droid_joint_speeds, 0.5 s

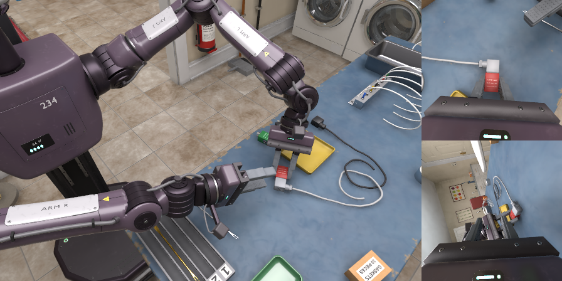R joints 100 -2 -110 75 3 -3 -156, 565 320 114, 34 91 -23, -22 -16 -96, 43. L joints -32 125 10 84 -35 48 66, 549 427 19, 24 -41 -88, -85 -53 1, 30. Torso joints 575. Camera 757 0 642, -51 43 -75, 66 75 -2

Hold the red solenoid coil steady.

[0.00, 0.00, 0.00, 0.00, 0.00, 0.00, 0.00, 0.61, -0.01, 0.22, 0.11, -0.24, -0.19, 0.45, 0.19, 1.00, 0.000]
